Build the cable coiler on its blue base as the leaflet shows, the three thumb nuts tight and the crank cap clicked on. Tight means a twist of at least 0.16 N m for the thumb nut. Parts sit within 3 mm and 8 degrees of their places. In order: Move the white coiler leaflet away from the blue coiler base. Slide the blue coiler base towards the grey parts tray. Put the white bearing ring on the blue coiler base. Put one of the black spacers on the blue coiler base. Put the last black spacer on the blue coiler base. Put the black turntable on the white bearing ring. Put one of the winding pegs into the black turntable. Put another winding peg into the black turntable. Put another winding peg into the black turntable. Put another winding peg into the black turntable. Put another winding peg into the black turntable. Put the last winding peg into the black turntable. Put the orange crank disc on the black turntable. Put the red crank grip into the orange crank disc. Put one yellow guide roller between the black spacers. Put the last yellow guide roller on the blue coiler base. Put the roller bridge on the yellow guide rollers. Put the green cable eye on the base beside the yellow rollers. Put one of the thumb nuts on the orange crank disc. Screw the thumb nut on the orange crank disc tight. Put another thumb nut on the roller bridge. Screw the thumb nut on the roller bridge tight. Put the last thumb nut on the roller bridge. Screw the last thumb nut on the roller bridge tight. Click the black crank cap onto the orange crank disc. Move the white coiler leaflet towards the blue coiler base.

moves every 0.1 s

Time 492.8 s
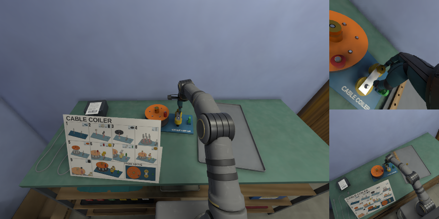C542 R527642407498597475507526596028t513512604i512569605m506536562e539576317

R511500488
R507500486i501493500e508487490
R503500484e506487489
R498500485i501493500
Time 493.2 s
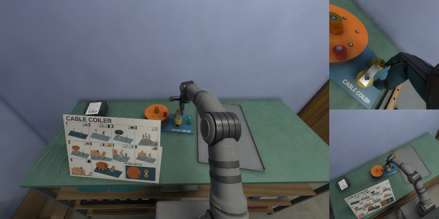C543 R528644402499597474508526596027t513512604i512567605m506536562e539574313

R493500486
R489500489
R486499492i502496500
R484500497i502498500
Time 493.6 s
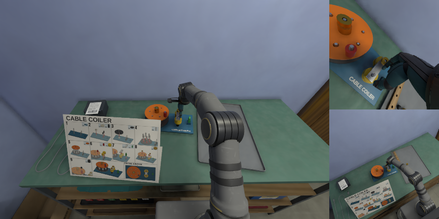C542 R527642399499597474508526596024t513512604i513561605m506536562e540569312

R484500502i502501500
R486500507i501503500
R490500510i500504500
R494500513i500505500
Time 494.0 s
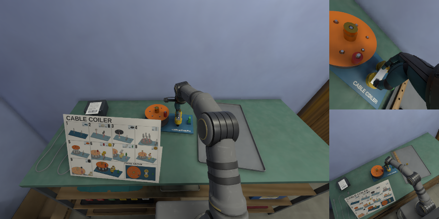C542 R523642401499596474508526596024t513512604i514562605m506536562e539571313

R499500515i499506500
R504500515i499506500
R508500514i499507500
R512499511i499507500
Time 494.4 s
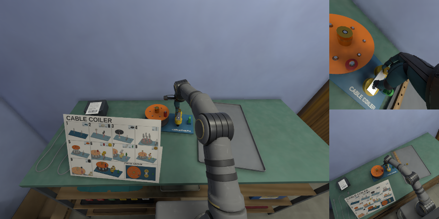C542 R522642405499596474507526596025t513512604i514564605m506536562e538575316

R516499507i498506500
R518499503
R518500498
R515500493i498498500
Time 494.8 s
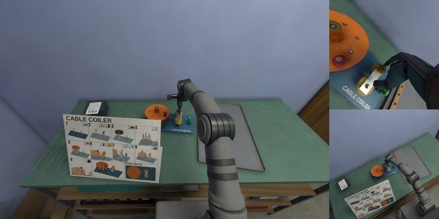C542 R526642407499596474507526596029t513512604i513572605m506536562e540576317

R512500489i499496500
R507500487
R503500485i500495501
R498500486i501495501
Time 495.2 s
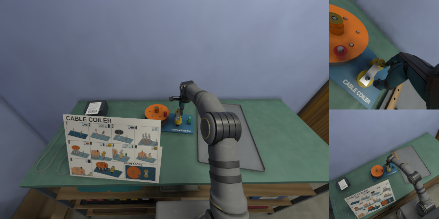C542 R529642403499597474508526596028t513512604i511570605m506536562e541572314

R494500487
R490500489i502495500
R486500492i502495500
R484500497i502496500
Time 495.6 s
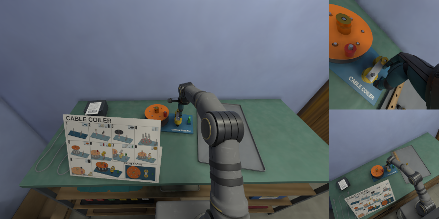C542 R527642400499597474508526596026t513512604i511565605m506536562e540569312

R483500502i502498500
R486501507i502501500
R489501511i501503500
R493501513i501505500
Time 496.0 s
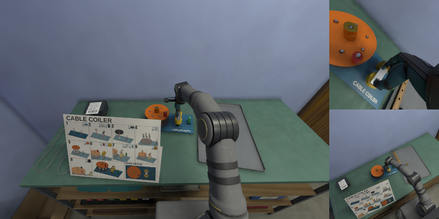C542 R522642401499596474508526596024t513512604i514562605m506536562e539571313

R498500515i500506500
R503499515i500507500
R508499514i499508500
R512499511
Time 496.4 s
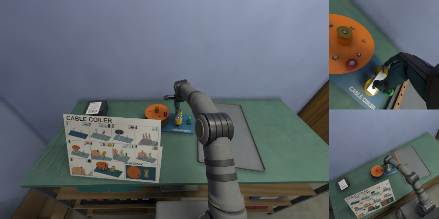C542 R522642405499596474507526596026t513512604i514565605m506536562e538575316

R515500507i498506500
R518500503
R518500498
R516500493i498498500
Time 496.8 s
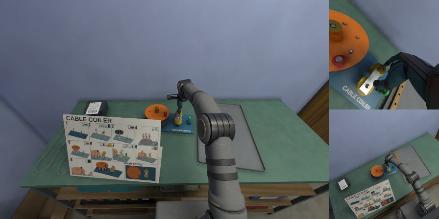C542 R527642406499596474508526596029t513512604i513572605m506536562e540576317

R512500489i499496500
R507500487i499495500
R503500485i500494500
R498500486
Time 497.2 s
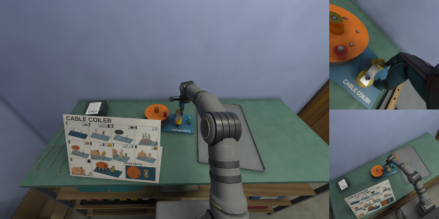C542 R529642402499597474508526596028t513512604i511569605m506536562e541572314

R494500487i501495500
R489500490i502495500
R486500493
R484500497
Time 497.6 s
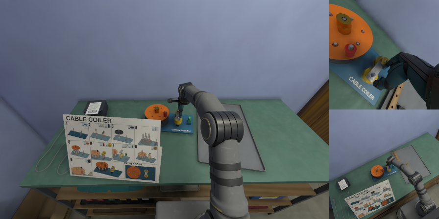C542 R527642400499597474508526596025t513512604i512563605m506536562e540569312

R484501502i502500501
R486501507i502502501
R489501511i501504501
R493501513i501506501
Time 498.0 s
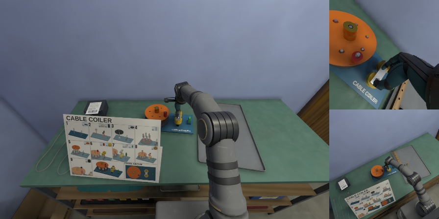C542 R523642401499597474508526596024t513512604i514561605m506536562e538571313

R497500515i500507500
R503500515i500508500
R507500514i499508500
R512500512i499508500
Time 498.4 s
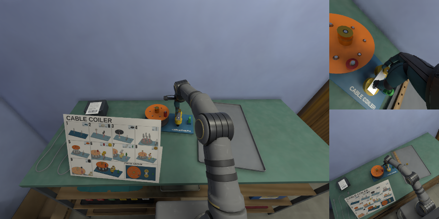C542 R523642405499596474507526596026t513512604i514565606m506536562e538575316

R515500508
R514500505
Ri498502500
Ri498499500
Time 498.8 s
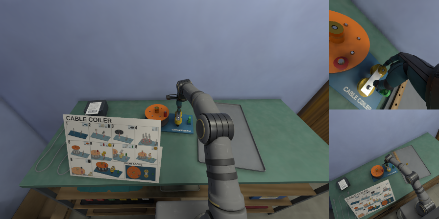C542 R526642407499596474508526596030t513512604i513573606m506536562e539576317

Ri498497500
R501499500i499496499
Ri499495499
Ri500495500
Ri500495500
R503499499i501494500
R507499498500499501500i501494500
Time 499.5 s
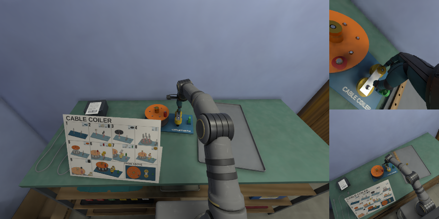C542 R526642407499596474508526596028t513512604i512570605m506536562e539577317

R510499495i501493500
R511500491i501493500
R509500487i501493500
R505500485i501492500
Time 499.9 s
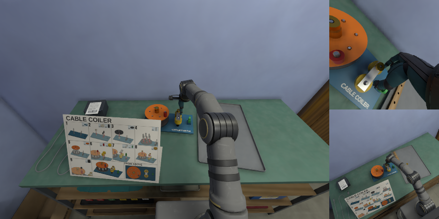C542 R529642405498597474507526596028t513512604i512569605m506536562e541574315

R501500484
R496500485i501492500
R491500487
R487500490
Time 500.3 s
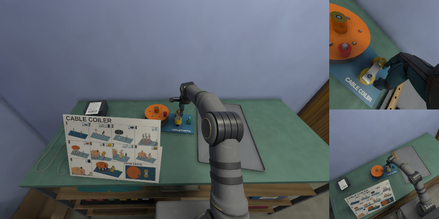C542 R529643401498597474507526596025t513512604i512563605m506536562e541570312

R485500495i501499500
R484500499i501501500
R486500504i501503500
R489500508i501505500
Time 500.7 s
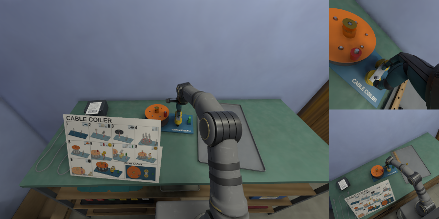C542 R524642400498597474507526596023t513512604i513560605m506536562e539570312

R490498510i500506500
R491495510i500506500
R492490508i499506500
R493484504
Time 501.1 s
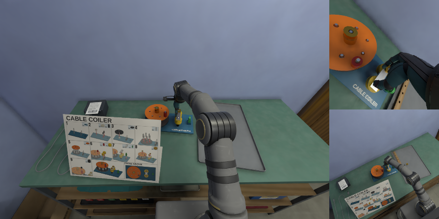C542 R521642403498596474507526596026t513512604i514566605m506536562e538573314

R495483502501498500500i499500500
R498487501502495500500
R501494503503491500500
R504498504504485501500
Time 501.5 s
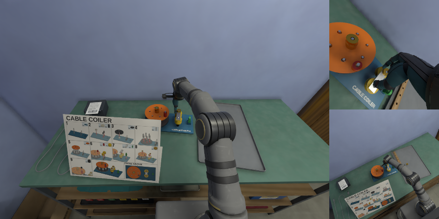C542 R520637404499597475503525597027t513512604i513567605m506536562e538572314

R506501505505481501500
R507501506506478501500
R507501506506477501500
R507501506506476501500
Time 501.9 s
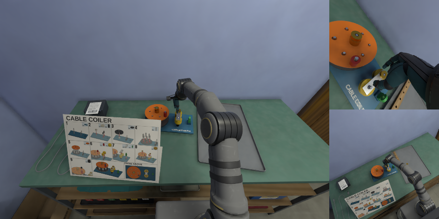C542 R522638405503598481482519596027t513512604i513567605m506536562e542572314

R508502506506476502500
R508502506506476502500
R508502506506477503500
R508502506505477503500
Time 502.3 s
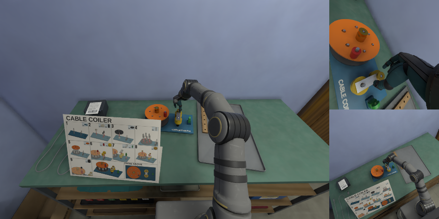C542 R523638407506599487460514591027t513512604i513567605m506536562e548574315

R508502506505476504500
R508502506505476504500
R507502505505476504500
R505503502505477504500
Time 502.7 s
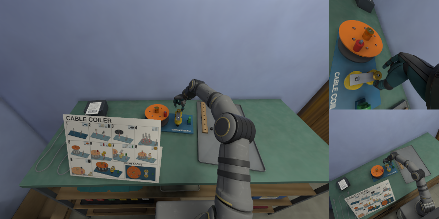C542 R526639410504600495435507576027t513512604i513567605m506536562e554579317

R503505501504478504500
R501508500504479504500
R501510500503483504500
R501512500
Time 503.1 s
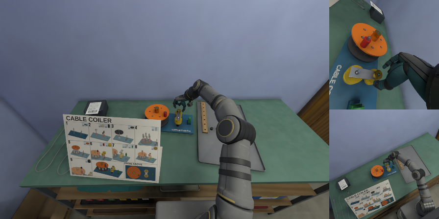C542 R526641410501600499421502561027t513512604i513567605m506536562e558584320

R500511499
hold
hold
hold
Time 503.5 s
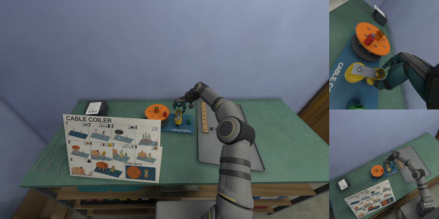C542 R526644410499600500417499556027t513512604i513567605m506536562e559586320

hold
Rt499503500i500497500
R501500501t499505500i500495500
hold
Rt500504500i500495500
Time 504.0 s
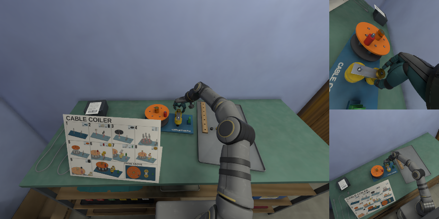C542 R526644410499600500417499556022t512515604i513563605m506536562e559587321

Rt500503500i500496500
Rt500503500i500496500
Rt500503500i500496500
Rt500503500i500496500
Rt500503500i500496500
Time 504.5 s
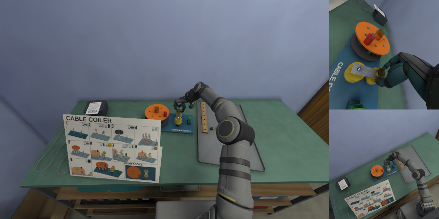C542 R526644410499600500417499556013t513521604i513557605m506536562e559587321

Rt500503500i500501500
Rt500503500i500501500
Rt500499500i500499500
Rt501509498i502488497m500500499
Rt502520493i504477492m500500497
Rt503528489i505471487
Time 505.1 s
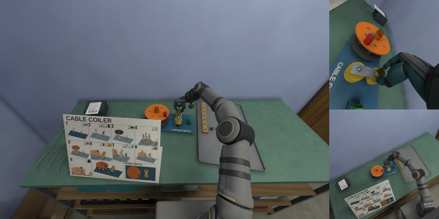C542 R526644410499600500417499556010t513523604i514555605m506536561e559587321

Rm500500497
Rm500500497
Ri504473488
Rm500500497
hold
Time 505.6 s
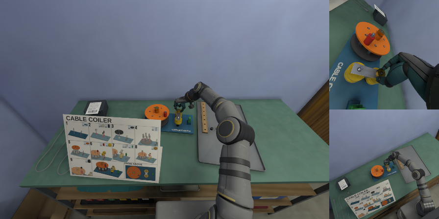C542 R526644410499600500417499556009t512524604i513555605m506536556e559587321

hold
R501500500500505500500m500500498
R501500500500510500500
R501499500500519500500
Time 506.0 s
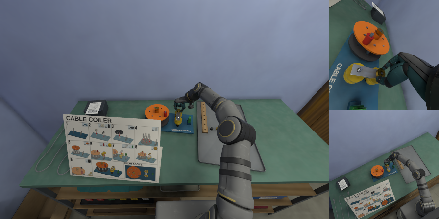C542 R526644410499600500421499561009t511524604i514554605m506536554e559586320

R501499500500527500500t505526489m500501499
R501499500500532500500
R501500500500534500500
R500500499500531500500
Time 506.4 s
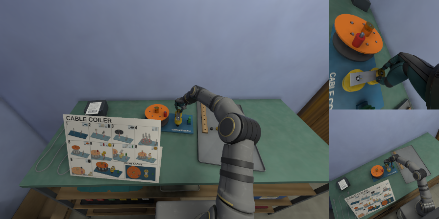C542 R526645410500600500445500583009t512524604i514554605m506537553e556577316

R500499499500527500500
R500499500500524500500
R501500500500522500500
R501499500500521500500
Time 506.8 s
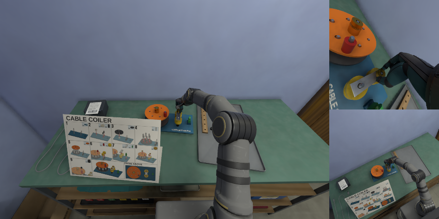C542 R526645410499600500468500595009t511524604i514554605m506537553e550572313

R501499500500521500500
R500500500500521500500
R501499500500521500500t508526489i504474488m500501499
R501499500500521500500
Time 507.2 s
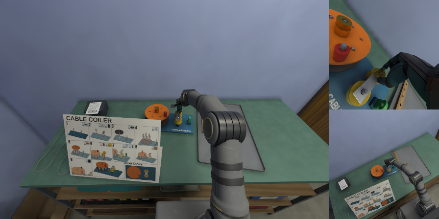C542 R526645410499600500490500599009t510524604i514554605m506538553e542569312

R501499500500521500500
R501499500500521499500
R501499500500522499500
R501499500500522499500
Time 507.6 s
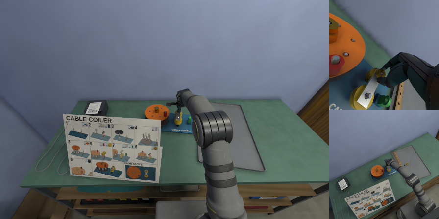C542 R526644410500600500512500599009t509524603i513554605m506538552e534569311

R501499500500521500500
R501499500500517500500t511526489
R501499500500513500500
R501499499500510500500t513527489i504475489
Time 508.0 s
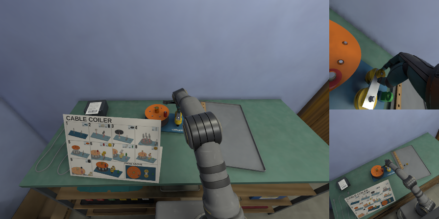C542 R526644410499600500529500596009t508524603i513554605m506538552e528571311

R501499499500509500500
R501499499500508500500
R500499500500508500500t514527488
R500499500500508500500
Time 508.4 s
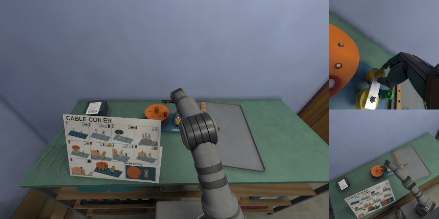C542 R526644410499600500536500593009t508524603i515554605m506538552e526571310

R500499500500508500500
R500499500500508500500t516527488
R501500500500499500500
hold
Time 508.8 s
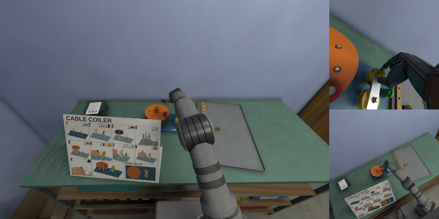C542 R526644410499600500541500591009t508524603i515554605m506538552e524572311

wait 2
Rt516528488
Rt512520493i501481493
R500499500t504506499i500494499
Rt500499500i500501500
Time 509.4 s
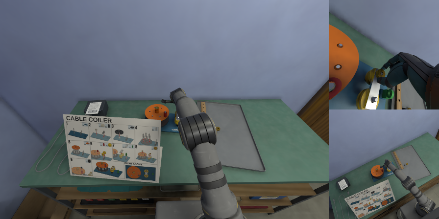C542 R526644410499600500538500592011t508523604i515555605m506538552e525572311

Rt500499500i501501500
Rt501498500i501502500
Rt501498500i500502500
Rt502493500i500506500m500499502
Rt503491500i499509500m500499505
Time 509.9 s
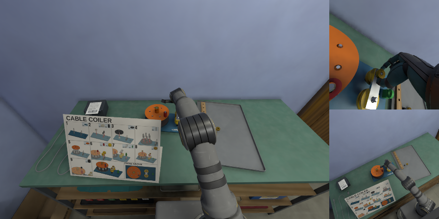C542 R526644410499600500539500592016t509520604i515558605m506538553e525572311

Rt503493501i498507500
Rt502497501m500500505
Rm500500505
Rt501500500i499500500
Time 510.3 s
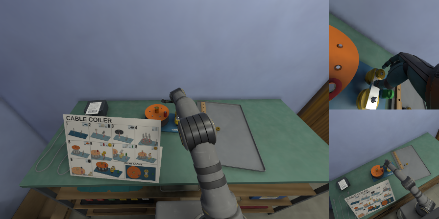C542 R526644410499600500539500592025t512513605i513565605m506537559e525572311

R501498500m500499503
R501493500t501500500
R503487499500499501500
R511480497501495502500
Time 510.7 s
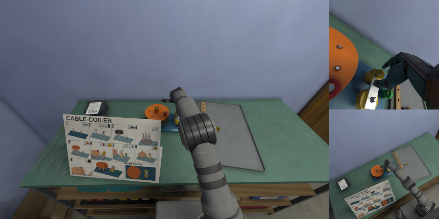C542 R526643410499600500539500592025t512513605i513565605m506536562e525571310

R522476493501491503500
R540480487501488504500
R555488482501487504500
R565497478501487504500
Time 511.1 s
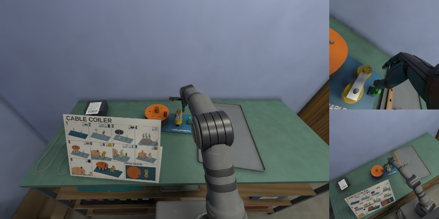C542 R536637407496600501529500596025t513513605i513565605m506536562e534565306

R569504477501488504500
R570509477501488504500
R570513477501489504500
R570516477501489504500
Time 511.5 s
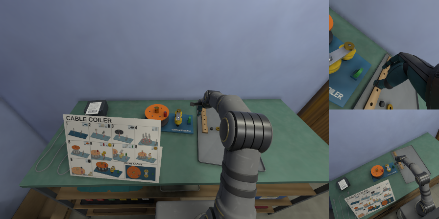C542 R557639400491600501516500599025t513513605i513565605m506536562e550561302

R570518477500490503500
R569521477500489504500
R567523478500488504500
R560525480500487504500
